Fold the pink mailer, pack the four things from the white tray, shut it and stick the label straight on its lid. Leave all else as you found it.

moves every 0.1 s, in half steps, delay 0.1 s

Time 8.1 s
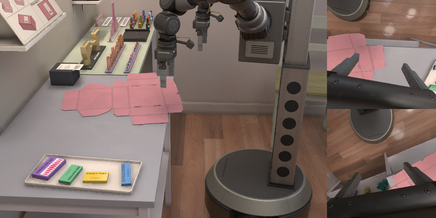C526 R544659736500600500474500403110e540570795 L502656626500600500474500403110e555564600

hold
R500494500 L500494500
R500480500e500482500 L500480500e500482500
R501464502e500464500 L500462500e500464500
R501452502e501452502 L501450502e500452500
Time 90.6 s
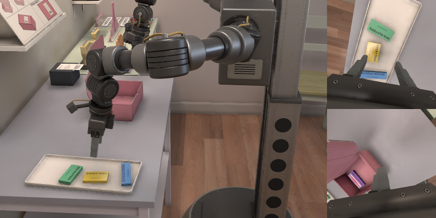C526 R463665703474596486556526579000e506581766 L445676533483598501502499600071e504589499

Le503500498
L500498503
hold
hold
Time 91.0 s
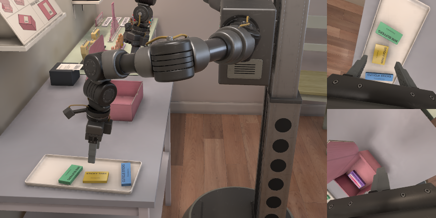C526 R463665703474596486556526579000e506582766 L444677531483598501502499600071e505589499

hold
L500536500500500500497
L500570500
L499580498e488546504
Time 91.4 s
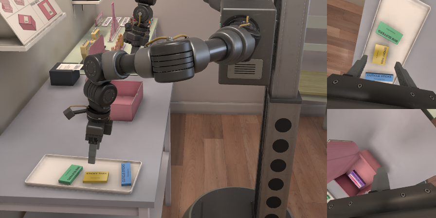C526 R463665703474596486556526579000e506582766 L445684531483599501502499600071e503593499

L499568498
L499554498498500501497
L500538500
L501522502
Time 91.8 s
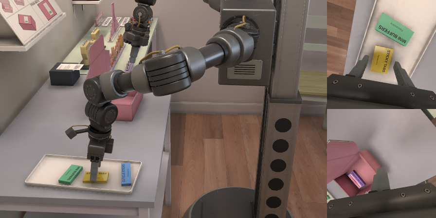C526 R463665703474596486556526579000e506582766 L444695530483599501502500600065e501599500

hold
hold
L500498500500500500497
hold
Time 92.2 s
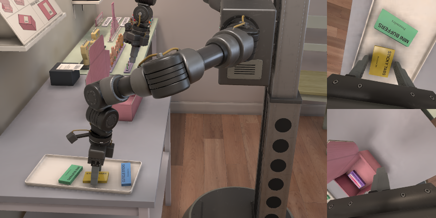C526 R463665703474596486556526579000e506582766 L444697531483598500502500600062e501600500

L500500500500500500497
hold
L500500500500500500497
L500500500
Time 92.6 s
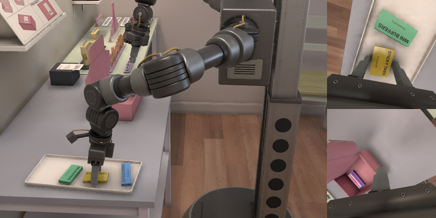C526 R463665703474596486556526579000e506582766 L444697531483599500502500600056e501600500

L500500500500500500497
hold
L500500500500500500497
hold
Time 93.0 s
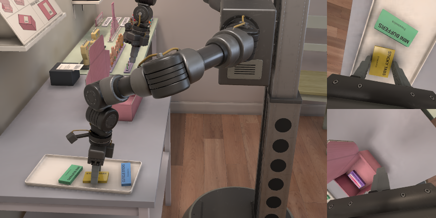C526 R463665703474596486556526579000e506582766 L444697531483599500502500600050e501600500

L500500500500500500497
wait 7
L502502499
hold
hold
L502462499
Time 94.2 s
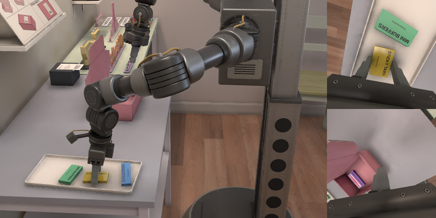C526 R463665703474596486556526579000e506582766 L445697530483599500502500600049e501600500

L501422502
L499404506
L503408510500500500500
L503426528
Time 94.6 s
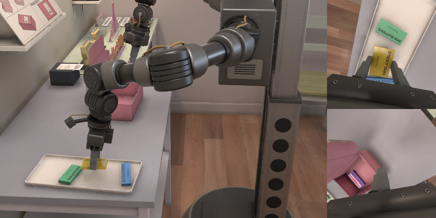C526 R463665703474596486556526579000e506582766 L445680531482598501502500600049e504593499

L502446548500502500500e488466514
L505468573500504500500
L509482592500504500500
L511494602500504497500
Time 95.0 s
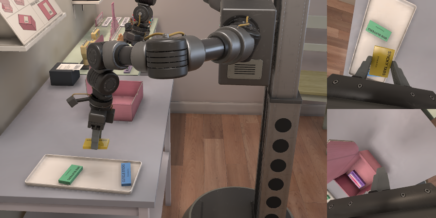C526 R463665703474596486556526579000e506582766 L446671548482598501504500600049e499588504

L511498605500504497500
L509500606500504500500e444484562
L510500608500506500500e444482567
L510498608500506500500e445486574
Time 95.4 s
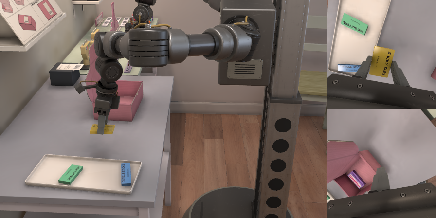C526 R463665703474596486556526579000e506582765 L448671568483598501507500600049e487585517

L510498608e447490577
L509500606502504499500e450494582
L510500608502506499500e454494587
L510500608e458490593
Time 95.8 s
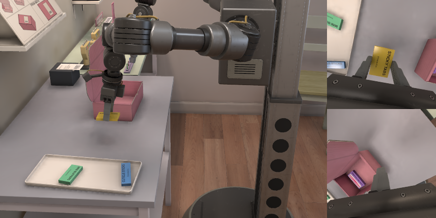C526 R463665703474596486556526579000e506582766 L450671591483599502511500599049e476583534

L512500607501504502500
L511500605501506502500
L511502605500506500500e477480605
L511502605e483476610
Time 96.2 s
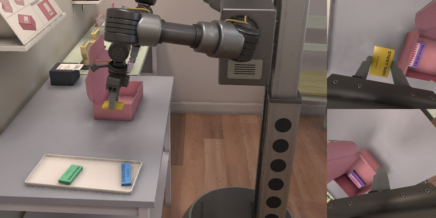C526 R463665703474596486556526579000e506582766 L452672613483599503514500599049e469581556

L511502605e488490607
L512506607e491504602
L511508605
L513508604
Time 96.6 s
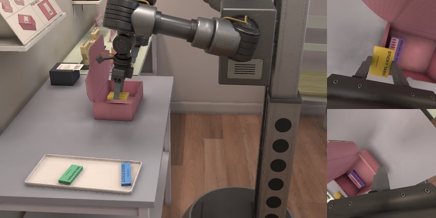C526 R463665703474596486556526579000e506582766 L454673636483599503514500599049e467580579

L514506606
L512506607
L511508598
L507506561
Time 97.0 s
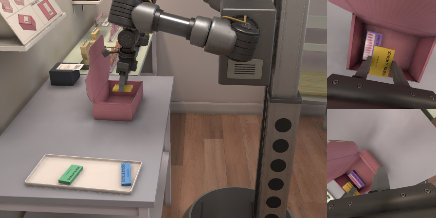C526 R463665703474596486556526579000e506582765 L457675658483599502514500599049e470583600

L503502522
hold
hold
hold
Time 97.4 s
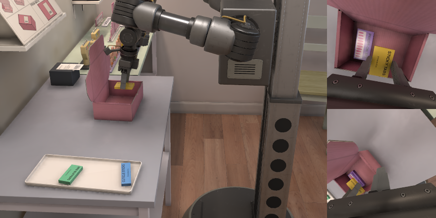C526 R463665703474596486556526579000e506582766 L457675661483599503514500599049e471584603

hold
L500538500
L500578500
L499594498e496558515
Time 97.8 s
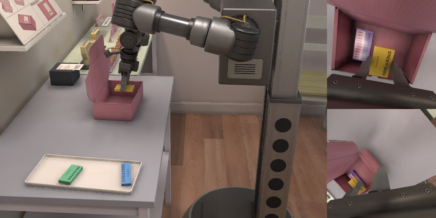C526 R463665703474596486556526579000e506582766 L457685661483599503514500599049e470590604

L497586500e497556510
L500562500e498544504
L503538500
L500518500
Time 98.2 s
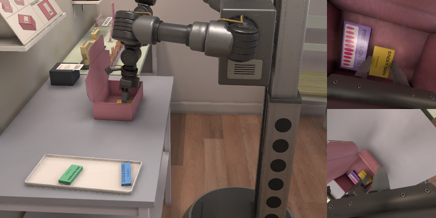C526 R463665703474596486556526579000e506582766 L457697661483599503514500599049e470599606

hold
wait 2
L500500500500500500508
hold
hold
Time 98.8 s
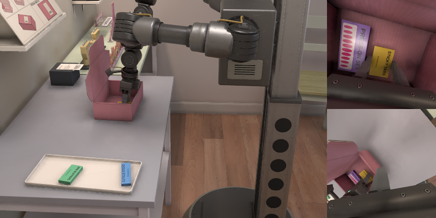C526 R463665703474596486556526579000e506582766 L457697661483599503514500599057e470600606

hold
L502476499
L500432497
L498400497
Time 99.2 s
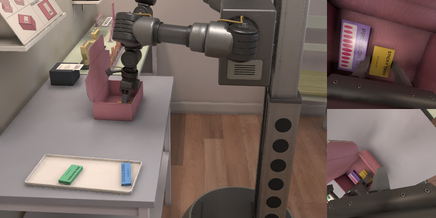C526 R463665703475596486556526579000e506582766 L457691661483598503514500599057e470595605

L501394494
L498414477
L494440450
L490468421e489466422
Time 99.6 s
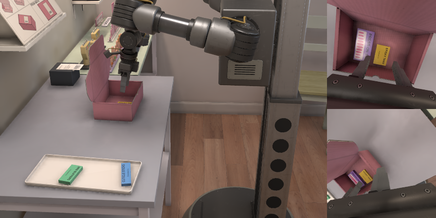C526 R463665703474596486556526579000e506582766 L457674657483598503515500599057e470582597

L489488402e487478406
L487498392e490488399
L486500390
L485500393500500500503
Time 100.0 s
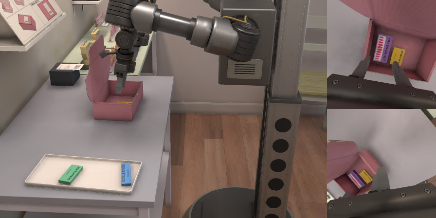C526 R463665703474596486556526579000e506582766 L454671637483598503514499599057e468579576

L482500395500498500500
L477502396500486500500
L475504400499468498500
L474506401499456498500
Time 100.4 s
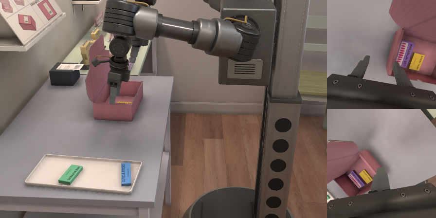C526 R463665703474596486556526579000e506582766 L450672614482598502507499600060e469580556

L472504405500452500500e516502437
L469504404498452501500e519498440
L469506404498452501500
L468506403500452500500
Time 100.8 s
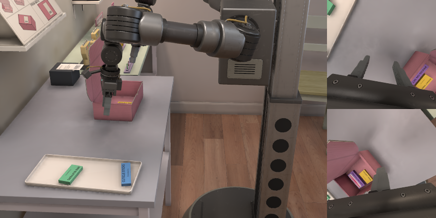C526 R463665703474596486556526579000e506582766 L444673594483598496473499596060e473581542

L468506403500452500500
L466506404500452500500
L466506404498452501500
L469506404497452500500
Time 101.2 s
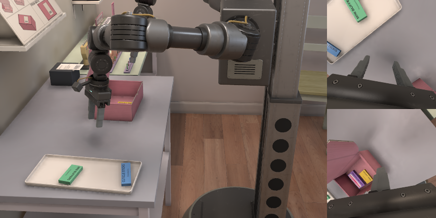C526 R463665703474596486556526579000e506582766 L436674571486599490438499578060e477584531

L469506404500452500500e515506470
L469506404500454500500
L469504404498452501500
L470506406498452501500
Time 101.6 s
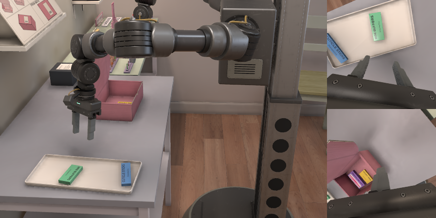C526 R463665703474596486556526579000e506582766 L430676553490599486417500556060e480586526

L468506407498454501500
L475504427500464500500
L487502465500482500500
hold
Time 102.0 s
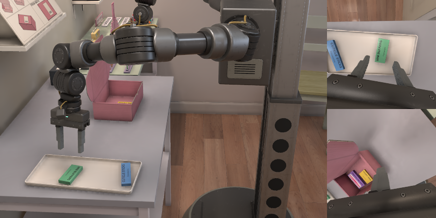C526 R463665703474596486556526579000e506582766 L425677536495599484404500529060e481589524

L501498502498500501500
hold
hold
L500538503500500500497
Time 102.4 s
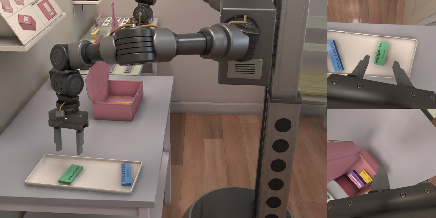C526 R463665703474596486556526579000e506582766 L425677536495599484404499528060e481589524

L499572506
L498580504
L497566502e491534509
L501552502e495522506
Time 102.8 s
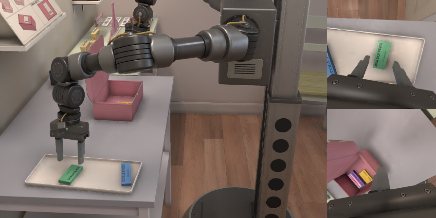C526 R463665703475596486556526579000e506582766 L424691536495599484404500528060e478597526

L503540500e497520502
L501522502500502500497
hold
hold
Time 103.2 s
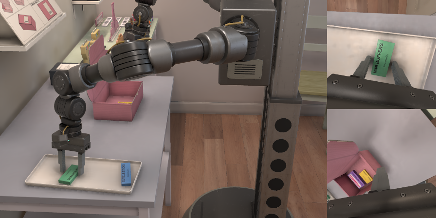C526 R463665703474596486556526579000e506582766 L424697536495599484404500529054e478600527

L502498499500500500497
L502500499
L500500500500500500497
hold
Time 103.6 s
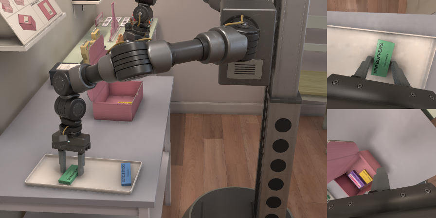C526 R463665703474596486556526579000e506582766 L425697536495599484404500529048e478600527

L500500500500500500497
L500500500
L500500500500500500497
hold
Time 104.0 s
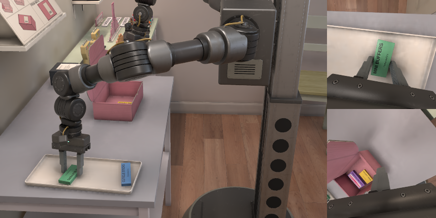C526 R463665703474596486556526579000e506582766 L424697536495599484404500529042e478600527

L500500500500500500497
hold
L500500500500500500497
hold
hold
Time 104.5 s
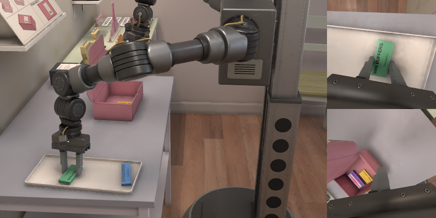C526 R463665703474596486556526579000e506582766 L424697536495599484404500529039e478600527

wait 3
L500464500
L500426500
L502408503
L506414508
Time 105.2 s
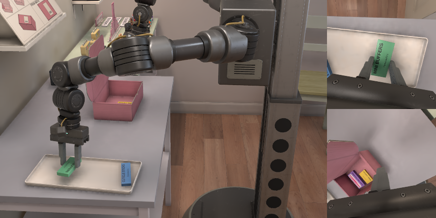C526 R463665703474596486556526579000e506582766 L425685537495599484404500529039e479593525

L508428521500506500500
L512444538500516500500e506450505
L519464558500530500500e504454509
L524478576500542500500e501466512
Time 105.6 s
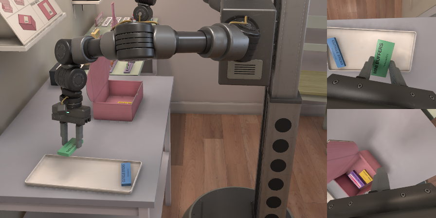C526 R463665703475596486556526579000e506582766 L427673544492598484408499540039e481583526

L531492588500548500500e496478515
L533498594500550500500
L533500594500548500500
L532500597502548499500
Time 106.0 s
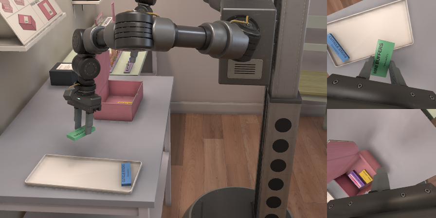C526 R463665703474596486556526579000e506582766 L434671564487598488428499570039e479580530

L534500596500548497500
L534500596500548500500
L534500596500548500500e482488550
L532498597502548499500e482486554
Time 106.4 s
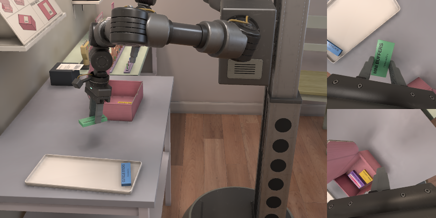C526 R463665703474596486556526579000e506582766 L441672584484598493457500590039e475578539

L532498597502548499500e482490557
L533500594500548500500e482494557
L532502593500548500500e483496559
L532500593502548499500e485498562
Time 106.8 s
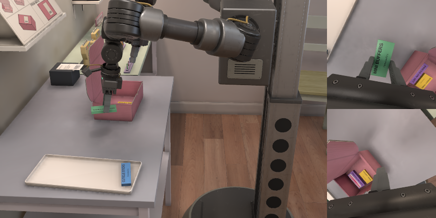C526 R463665703474596486556526579000e506582766 L448671604482598499491500600039e471576552

L527502594502540499500e487498571
L524504596500530500500
L520508601500518500500
L518510605
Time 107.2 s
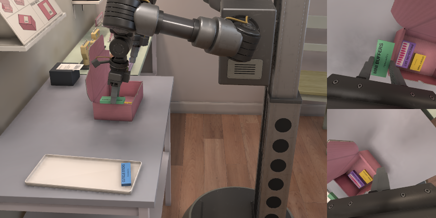C526 R463665703474596486556526579000e506582766 L453673628483599503515500599039e468577569

L514512603
L508512595
L505508558
L502502520
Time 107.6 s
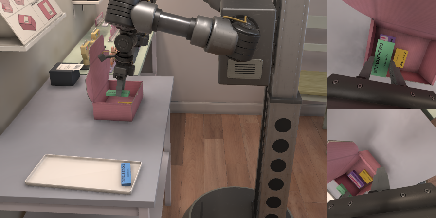C526 R463665703474596486556526579000e506582765 L455675644483599502515500599039e468580587

hold
hold
hold
hold
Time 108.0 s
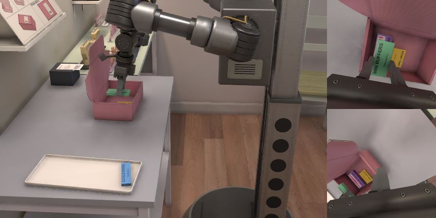C526 R463665703474596486556526579000e506582766 L455675644483599503515500599039e468580587

L500536500
L500570500
L499580498e492552513
L499570498
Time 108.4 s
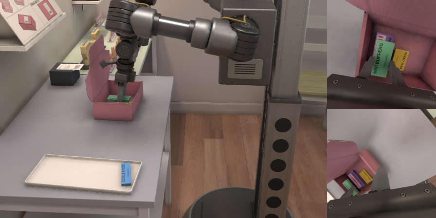C526 R463665703475596486556526579000e506582766 L455688643483599503515500599039e467588589

L500552500
L503534500
L502516499
hold
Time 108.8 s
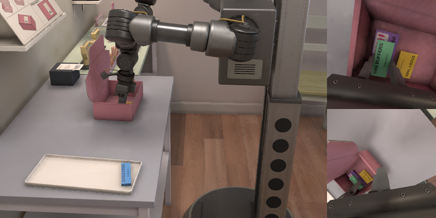C526 R463665703474596486556526579000e506582766 L455694644483598503515499599039e466594590

hold
L500500500
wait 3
L500500500500500500508
hold
hold
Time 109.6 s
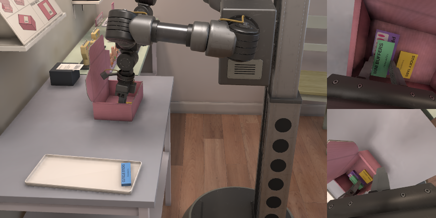C526 R463665703474596486556526579000e506582766 L455694644483598503515500599047e466594590

hold
L500498500
L500466500
L499426498
L498406494
